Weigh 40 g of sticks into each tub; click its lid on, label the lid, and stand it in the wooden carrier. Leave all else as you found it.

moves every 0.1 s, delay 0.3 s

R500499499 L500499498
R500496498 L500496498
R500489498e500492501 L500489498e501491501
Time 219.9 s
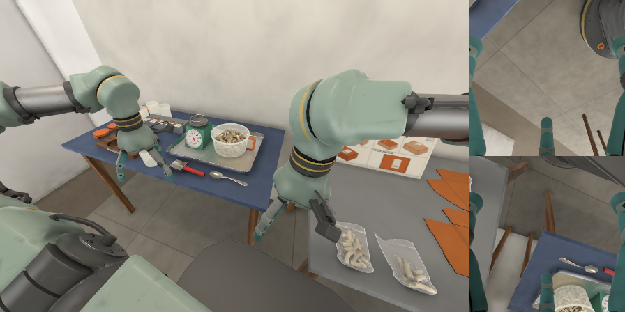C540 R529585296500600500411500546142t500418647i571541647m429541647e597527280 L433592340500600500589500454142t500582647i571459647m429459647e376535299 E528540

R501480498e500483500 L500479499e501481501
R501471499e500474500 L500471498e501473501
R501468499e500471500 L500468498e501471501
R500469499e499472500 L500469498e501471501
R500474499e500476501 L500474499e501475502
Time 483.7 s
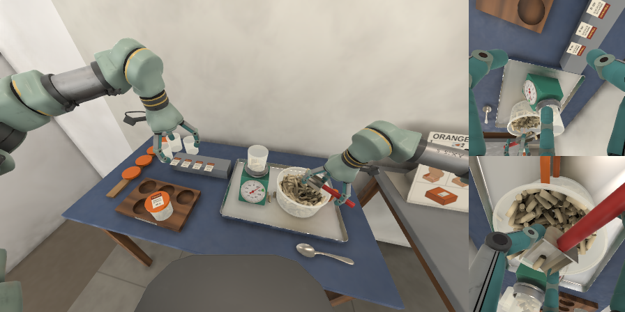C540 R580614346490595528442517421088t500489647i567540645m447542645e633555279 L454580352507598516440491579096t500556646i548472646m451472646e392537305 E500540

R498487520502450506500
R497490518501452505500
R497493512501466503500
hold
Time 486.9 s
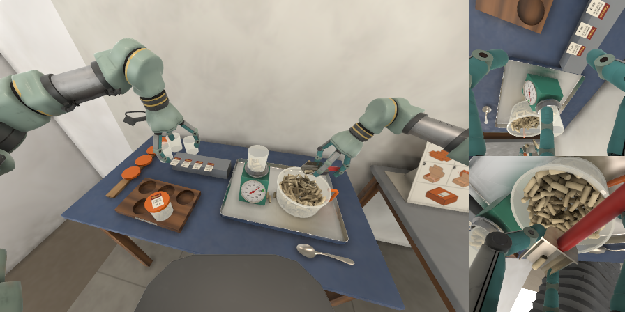C540 R579606357457590507527520406088t500489647i567540645m447542645e628554286 L454581351507599516440491579096t500556646i548472646m451472646e392537304 E500540

hold
hold
hold
hold
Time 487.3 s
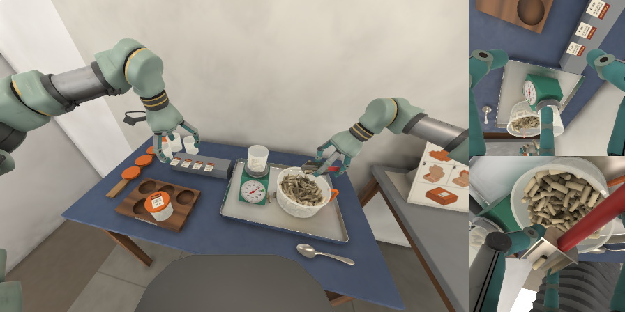C540 R579606357457590507527520406088t500489647i567540645m447542645e628554286 L454581351507599516440491579096t500556646i548472646m451472646e392537304 E500540

R488494505500499500500
R476489512500498500500
R461482521500497500500
R453478525500496499500
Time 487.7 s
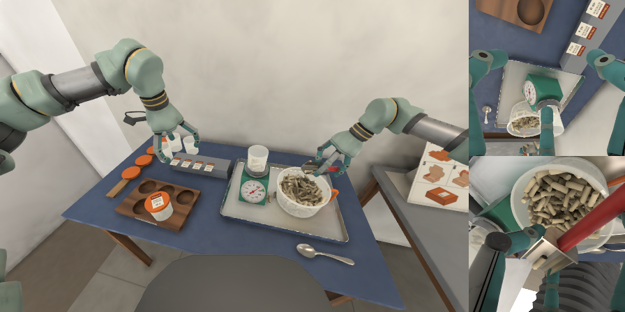C540 R579606357457590507527520406088t500489647i567540645m447542645e628554286 L454581351507599516440491579096t500556646i548472646m451472646e392537304 E500540

R448476528500495499500
R447475528500495499500
R447476528500495500500
R448476527500496500500
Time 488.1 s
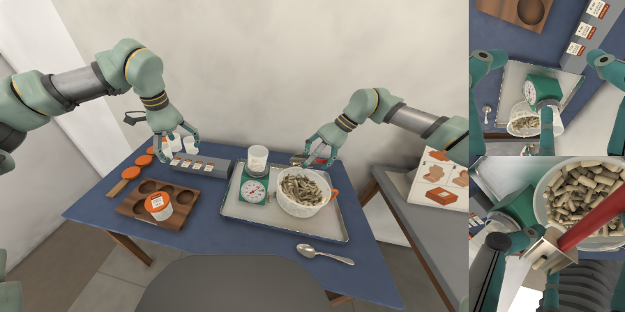C540 R566601364457590505530520407088t500489647i567540645m447542645e621552295 L454581351507599516440491579096t500556646i548472646m451472646e392537304 E500540

R454479525501496500500
R460481520501496498500
R469484512505495487500
R476483504509494475500
